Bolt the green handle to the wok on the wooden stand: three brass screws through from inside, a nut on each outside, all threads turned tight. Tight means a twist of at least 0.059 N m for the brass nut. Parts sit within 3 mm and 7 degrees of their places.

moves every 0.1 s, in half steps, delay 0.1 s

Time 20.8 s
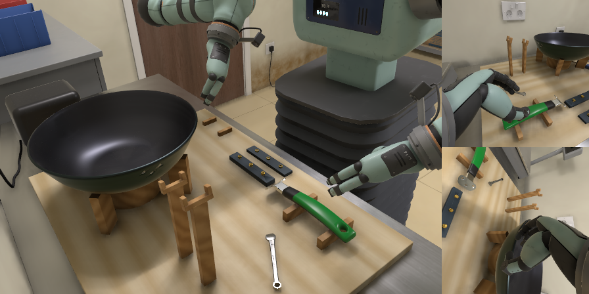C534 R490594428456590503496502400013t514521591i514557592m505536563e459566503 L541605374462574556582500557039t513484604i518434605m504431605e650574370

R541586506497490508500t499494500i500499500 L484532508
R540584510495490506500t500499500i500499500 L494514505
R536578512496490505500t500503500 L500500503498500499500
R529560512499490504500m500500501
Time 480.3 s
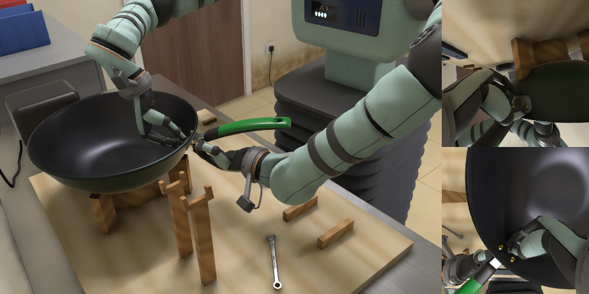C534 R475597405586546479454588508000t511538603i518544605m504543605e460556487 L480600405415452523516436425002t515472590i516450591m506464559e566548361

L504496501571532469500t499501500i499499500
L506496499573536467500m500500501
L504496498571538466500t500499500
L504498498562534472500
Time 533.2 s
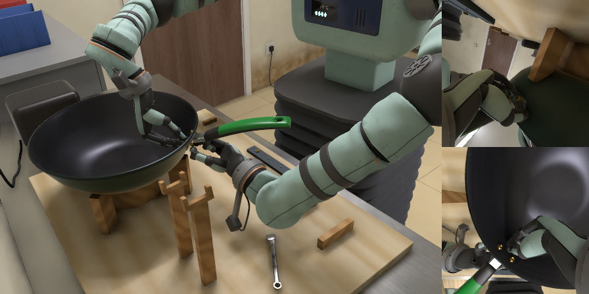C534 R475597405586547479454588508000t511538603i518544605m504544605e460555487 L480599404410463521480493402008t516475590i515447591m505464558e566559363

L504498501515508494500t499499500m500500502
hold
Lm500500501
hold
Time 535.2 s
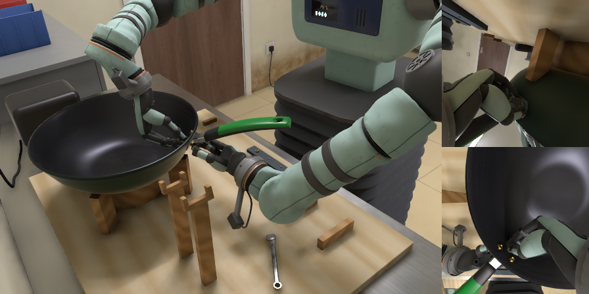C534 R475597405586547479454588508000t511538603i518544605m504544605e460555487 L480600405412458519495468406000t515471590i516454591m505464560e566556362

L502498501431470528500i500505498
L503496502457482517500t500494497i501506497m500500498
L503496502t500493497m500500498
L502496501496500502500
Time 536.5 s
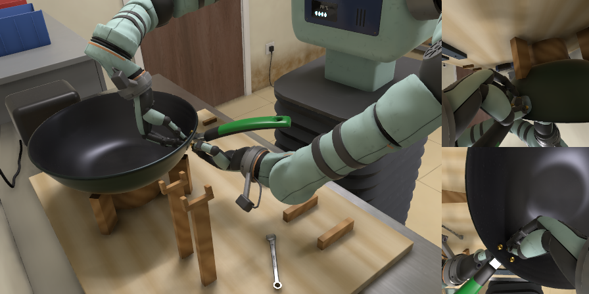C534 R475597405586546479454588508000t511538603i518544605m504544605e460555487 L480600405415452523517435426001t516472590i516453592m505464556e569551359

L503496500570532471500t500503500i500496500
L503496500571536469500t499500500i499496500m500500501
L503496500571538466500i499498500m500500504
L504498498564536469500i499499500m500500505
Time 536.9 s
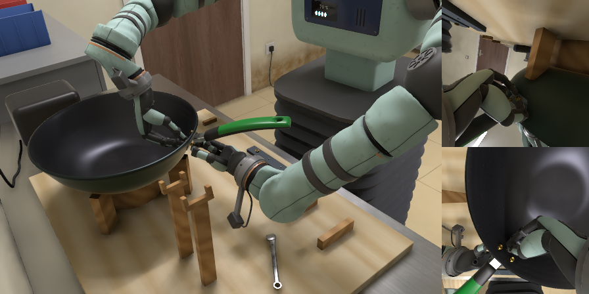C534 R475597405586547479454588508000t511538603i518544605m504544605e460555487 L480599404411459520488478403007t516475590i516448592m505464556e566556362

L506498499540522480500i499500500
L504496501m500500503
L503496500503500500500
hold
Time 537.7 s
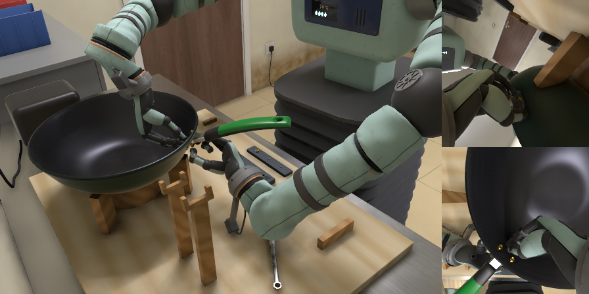C534 R475597405586546479454588508000t511538603i518544605m504544605e460555487 L480600404409466524470512405006t515474590i515448592m505464562e565564365

hold
hold
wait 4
L503496502t500496500i501505500
L504496505
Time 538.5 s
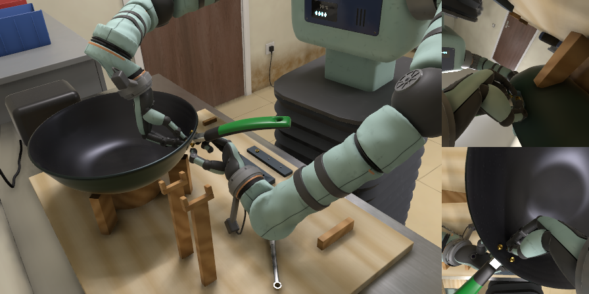C534 R475597405586546479454588508000t511538603i518544605m504544605e460555487 L480600404409466524470512405006t515474590i515448592m505464562e565564365

Li501505500
Lt499497501i500505500
Lt499502500i500505500
L503496500496498502500t500501500i500503500
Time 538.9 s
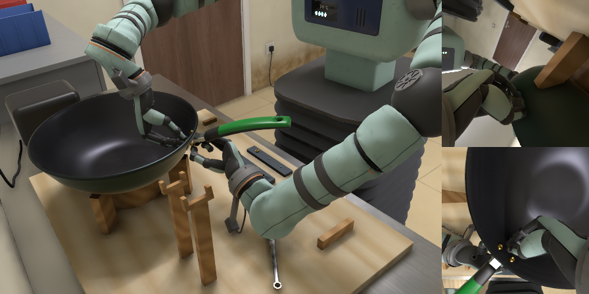C534 R475597405586546479454588508000t511538603i518544605m504544605e460555487 L480600405409466524470512405000t515471590i516453592m505464562e565563365

L502496501471484515500t501498498i501503498m500500499
L502498501444468527500t501496498m500500498
L502498501431464531500t500495498i501504497
L502498501428464531500t500495498i501505497m500500497e507456485
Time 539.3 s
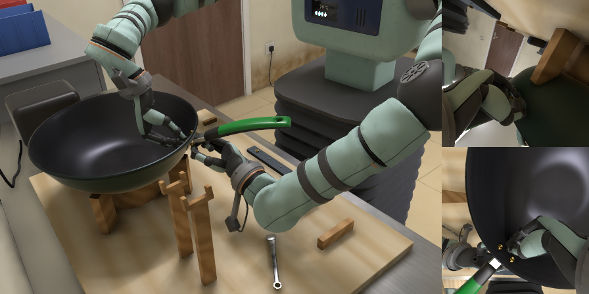C534 R475597405586546479454588508000t511538603i518544605m504544605e460555487 L480600405410461521483488402000t515472590i516455592m505464561e566559363

L502498501427468533500t500494498i501506497
L503498500430472529500m500500497
L504498501457482517500t501493497
L503496502485494506500t501492497i501507496m500500498
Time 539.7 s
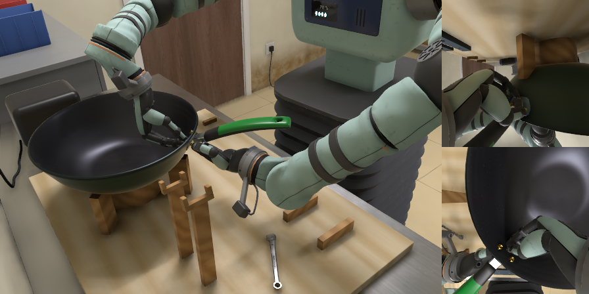C534 R475597405586546479454589508000t511538603i518544605m504544605e460555487 L480600405415452522514439422000t515471590i517455592m505464558e569552359

L503496502496500502500i501508495m500500498
Lt500491496i501509495m500500498
hold
L502494501t500494497i499507496
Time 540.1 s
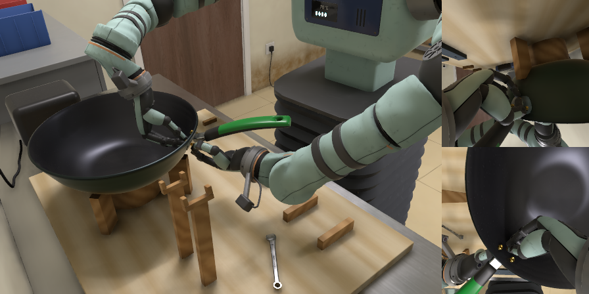C534 R475597405586547479454588508000t511538603i518544605m504544605e460555487 L480600405416452523518434427000t515471590i518455592m505464556e569551359

Lt500498499i502503498m500500501
L503492500t501501500i503500500
Lt500502500i502499500
L501494498510504497500t500503500i502498500
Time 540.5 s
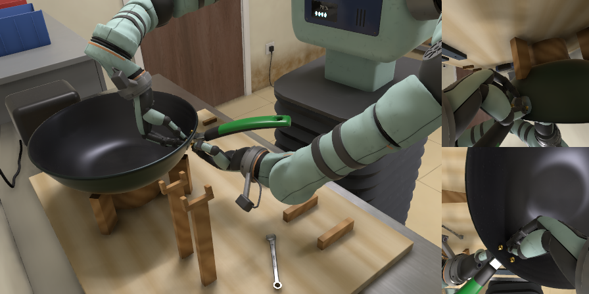C534 R475597405586546479454589508000t511538603i518544605m504544605e460555487 L480600405416452523518434427000t516471590i517454592m505464556e569551359

L500494500539516485500t499504500i501497500
L502494501563526473500t499505501i501494500m500500501
L504496501572532469500t499503500i500494499
L504496498572534469500t499500500i499496500m500500502
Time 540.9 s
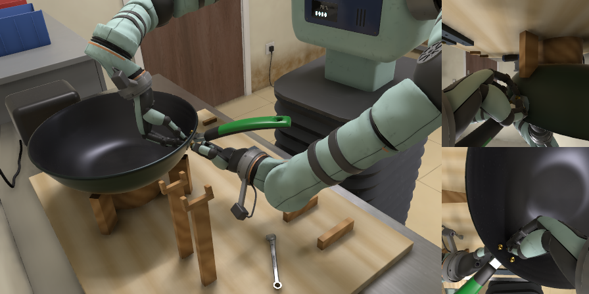C534 R475597405586547479454588508000t511538603i518544605m504544605e460555487 L480599405413455520503455411005t516474590i519451592m505464556e568553360

L504496498570536468500i498499500m500500503
L503498500560534471500m500500504
L504498501535520484500t500499500i498500500
L504496501511506496500m500500502
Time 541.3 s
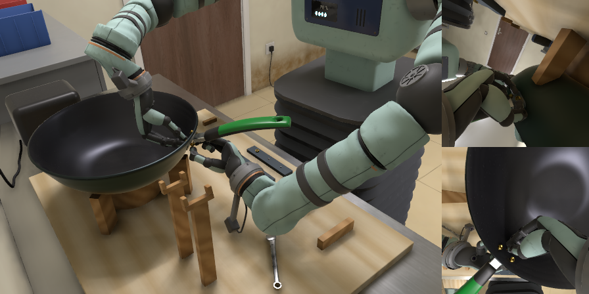C534 R475597405586546479454588508000t511538603i518544605m504544605e460555487 L480600404409466524471510405007t515474590i517447592m505464560e566564365

Li498500500
Lm500500501
hold
hold
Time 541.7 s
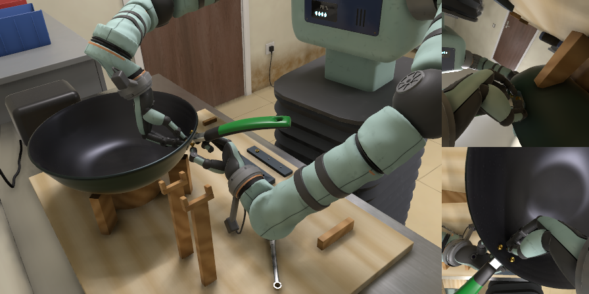C534 R475597405586546479454588508000t511538603i518544605m504544605e460555487 L480599404409466524470512405006t515474590i515447592m505464562e566564365

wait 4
Lt500499500i500502500
L503496502t500496500i501505500
Li501505500
Lt500496500i501506500
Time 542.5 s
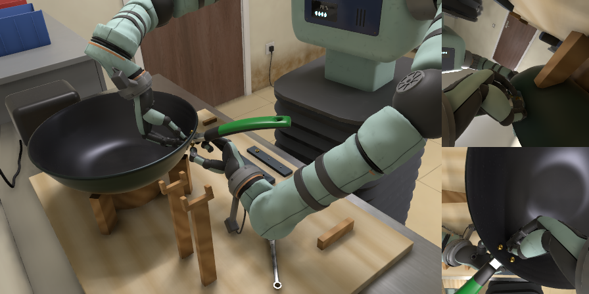C534 R475597405586546479454588508000t511538603i518544605m504544605e460555487 L480599405409466524470512405004t515473590i515449592m505464562e566564365

Lt500499500i500505500
L504498501496498502500t500503500i500505499
L503498502472484514500t500499499i500502498e498474493
L502498501444468527500t500497498i500503497m500500499
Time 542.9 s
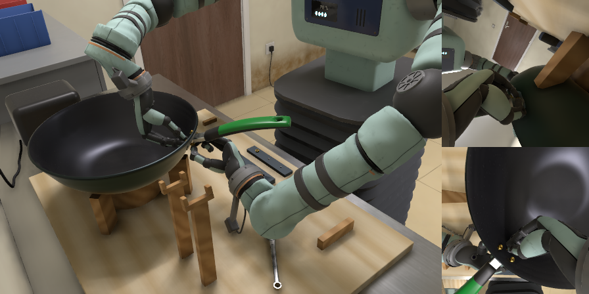C534 R475597405586546479454588508000t511538603i518544605m504544605e460555487 L480600405409466524471511405000t515471591i516454593m505464562e566564365

L502498501430464532500m500500498
L502498501428464531500t500495498i501505498m500500497
L503498500427466532500
L503498500430472529500t500494498i501506498m500500497
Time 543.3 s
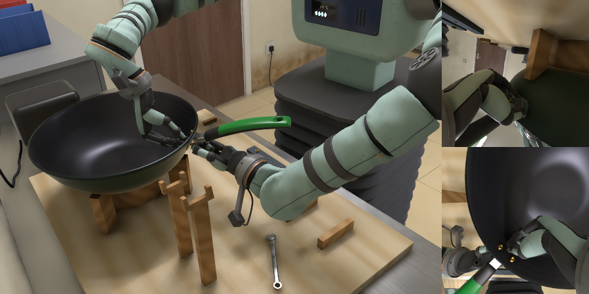C534 R475597405586546479454589508000t511538603i518544605m504544605e460555487 L480600405412456519499461408000t515471590i516454591m506464560e568554361

L503496502457484517500i501506496
L503496502485494506500t501493497i501507496m500500497
L502496501496500502500
Lt500491496i501508496m500500498
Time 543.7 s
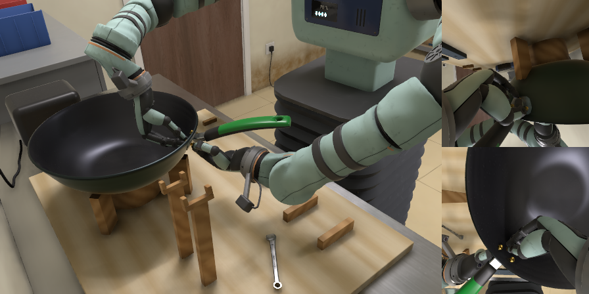C534 R475597405586546479454588508000t511538603i518544605m504544605e460555487 L480600405416452523518434427000t515471591i516455592m506464557e570552359

Li502509495m500499498
Lt501490495
hold
L502494501t500495497i501505497
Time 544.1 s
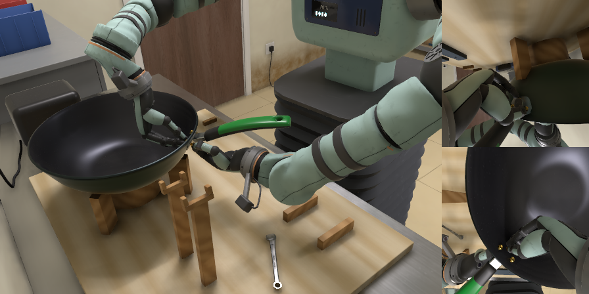C534 R475597405586547479454588508000t511538603i518544605m504544605e460555487 L480600405416452524518434427000t515471591i516455592m506463555e570552359

Lt499500500i500501500m500501501e493494502
L503492500t500501500i500499500
Lt500502500i500498500
L502494501518506493500t500503500i500497500
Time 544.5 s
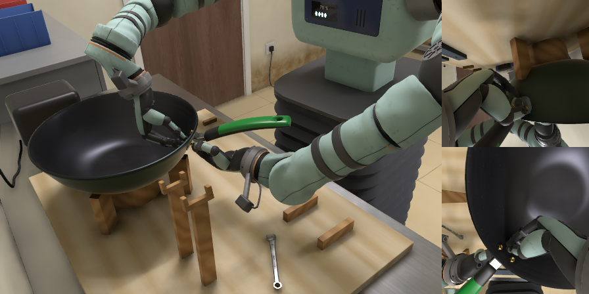C534 R475597405586546479454589508000t511538603i518544605m504544605e460555487 L480600405416452524517434427000t515471591i516454592m506463555e569551359

L502494501547518481500t499505500i499497500
L503494500566528473500t499506500i499496500
L503496500572534469500
L503496500573536468500t500500501i500497500m500500501
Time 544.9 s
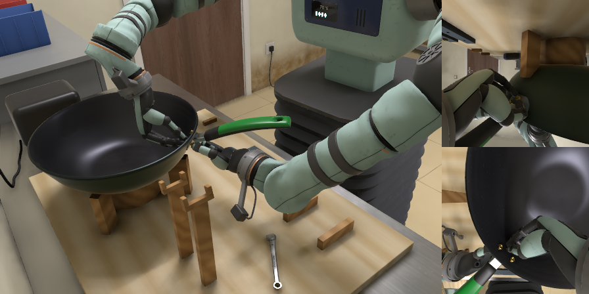C534 R475597405586547479454588508000t511538603i518544605m504544605e460555487 L480599404413456520501458409006t515475590i515451592m506464555e568554360

L504496498571538466500t500498501m500500503
L504498498552530475500t500497500m500500505
L504498501524514488500m500500505
hold
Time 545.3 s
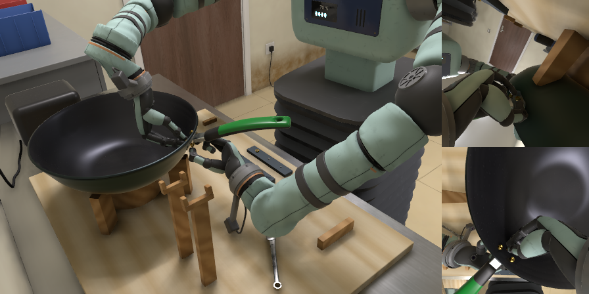C534 R475597405586546479454588508000t511538603i518544605m504544605e460555487 L480600404409466524472509404007t515475591i515448592m506464558e566563364

Lm500500502
hold
hold
hold
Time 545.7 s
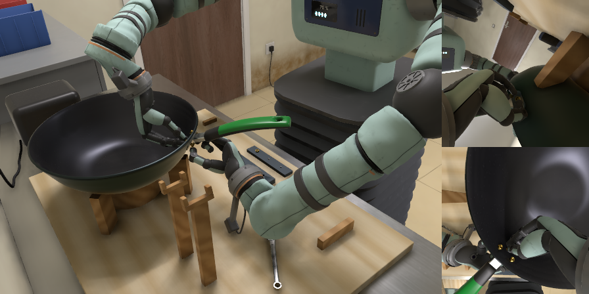C534 R475597405586547479454588508000t511538603i518544605m504544605e460555487 L480600404409466524470512405006t515474590i515448592m506464562e566564365

hold
hold
hold
hold
hold
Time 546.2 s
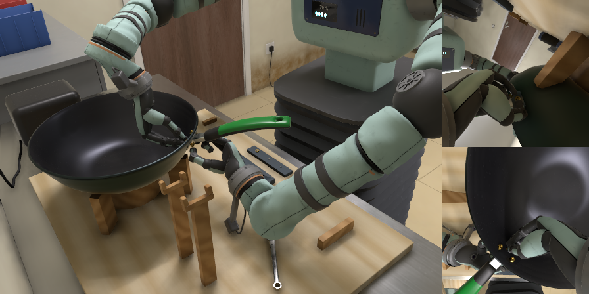C534 R475597405586546479454588508000t511538603i518544605m504544605e460555487 L480600404409466524471512405006t515474590i515448592m506464562e566564365

hold
Lt500498500i500504500
L503496502t499496500i500505500
Lt500496500i501505500
Lt500497500i501506500
Lt500502500i501505499
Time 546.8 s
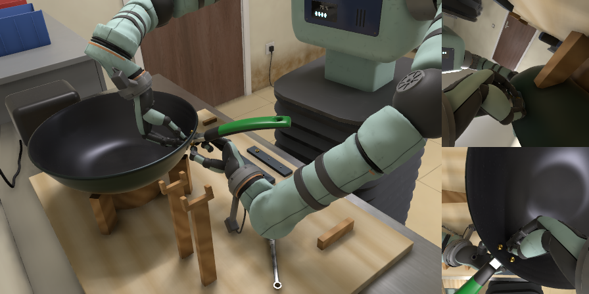C534 R475597405586546479454588508000t511538603i518544605m504544605e460555487 L480600405409466524471512405000t515471591i516452592m506464562e566564365

L504496501496498502500t500501499i500501499
L503498500472484514500t500497498i500503498
L502498501445468526500m500500498e501458486
L502498501433464532500t501496499i501504498
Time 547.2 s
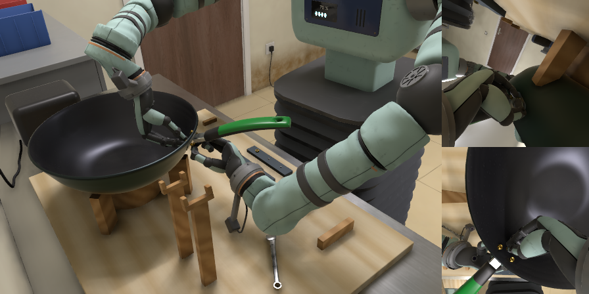C534 R475597405586546479454588508000t511538603i518544605m504544605e460555487 L480600405410463521479495402000t515471590i516454592m506464562e566562364

L502498501427466532500t500495498i501505497m500500497
L502498501426468531500t500494498i501506497m500500497
L502498501430472529500
L503498502455484519500t501493497i502507496m500500498
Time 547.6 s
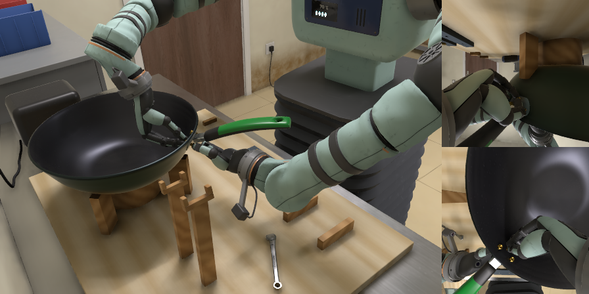C534 R475597405586546479454588508000t511538603i518544605m504544605e460555487 L480600405414453521510443418000t514471590i516454592m506464558e568553360

L503496502485494506500t501492497i502508496m500500498
Lt500491496i501509495m500500498
Lm500500498
Lt500493496i500508495
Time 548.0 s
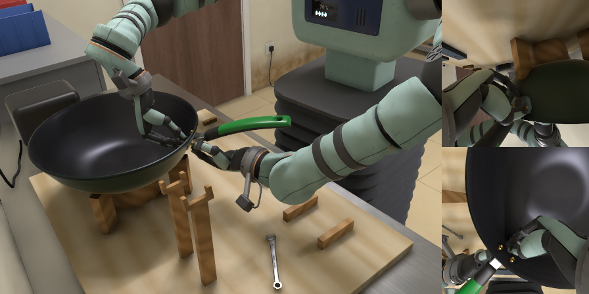C534 R475597405586546479454588508000t511538603i518544605m504544605e460555487 L480600405415452523518434427000t515471591i516454592m506464556e570552359

L502494501t501497499i502503499m500500501
L503492500t501500500i502500500
Lt500502500i501499500
L500494500504502498500t500503500i501498500
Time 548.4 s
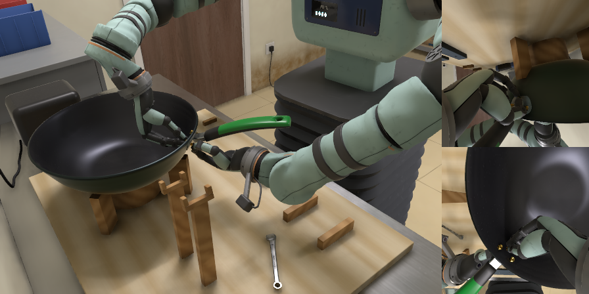C534 R475597405586546479454588508000t511538603i518544605m504544605e460555487 L480600405416452523518434427000t516471591i517454593m506464556e570552359

L500494500531512489500t499504500i500497500
L503494500558524477500t499506501i500496500
L504496501570532471500t499504500i500496499e479524517
L504496501573536468500t500501500i500498500
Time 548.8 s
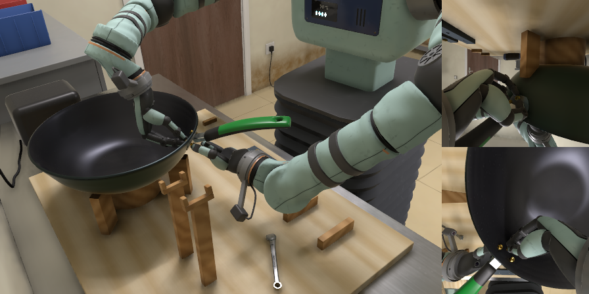C534 R475597405586547479454588508000t511538603i518544605m504544605e460555487 L480599404413456520501458409006t515475591i518450592m506464557e569553360

L504496498571538466500t500498500i499497500m500500502
L504496498564536469500i498498500m500500504
L504498501540522480500i498499500m500500504
Lt499499500m500500503
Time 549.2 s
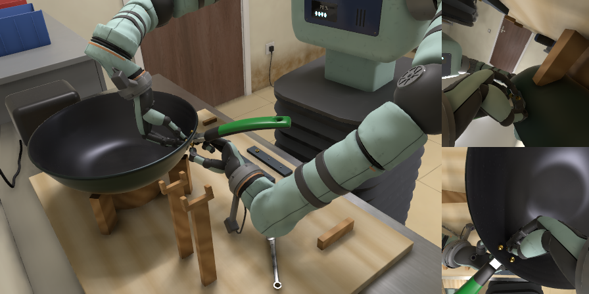C534 R475597405586546479454588508000t511538603i518544605m504544605e460555487 L480599404409466524471509405007t515475591i516447592m506464559e566562364

L503496500503500500500i499500500m499500502
hold
hold
hold
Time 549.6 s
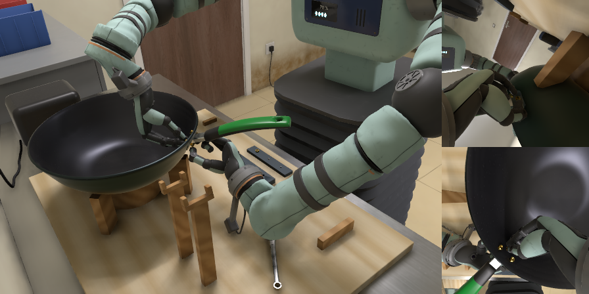C534 R475597405586547479454588508000t511538603i518544605m504544605e460555487 L480599404409466524470512405006t514474591i515447592m505464562e565564365

hold
hold
hold
hold
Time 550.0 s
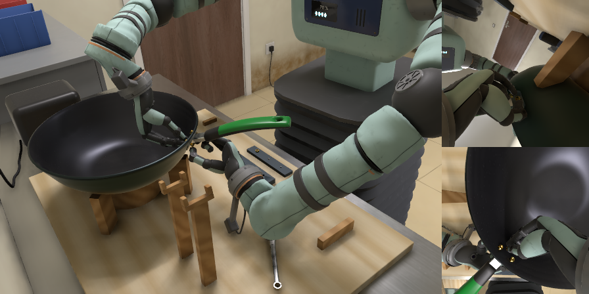C534 R475597405586546479454588508000t511538603i518544605m504544605e460555487 L480599404409466524470512405006t514474591i515447592m505464562e565564365

hold
Lt500496500i500505500
L503496502
Lt500496500i500506500
